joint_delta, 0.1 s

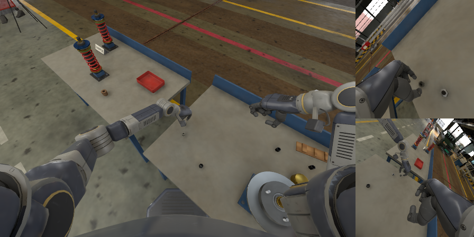R joints 82 47 -55 113 77 -101 -33, 382 -309 312, 0 0 -100, 70 71 0, 16, tips 17 25 107, 17 69 108, 6 43 74, -10 40 66, -21 39 60. L joints 12 47 -78 54 57 -37 -14, 545 -42 42, 0 0 -100, -60 80 0, 16, tips 15 -24 124, 15 -68 125, 6 -43 75, -10 -40 66, -21 -39 60. Torso joints 729. Base. Head 0 57. Camera 103 -1 757, 54 0 -84, 0 -100 0

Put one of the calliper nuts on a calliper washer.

R499501501500501500501501t500499500i500500500m500500499r500500500l499500500 L484501489471519524491499t500499499i500499501m500500499r500500500l500500501
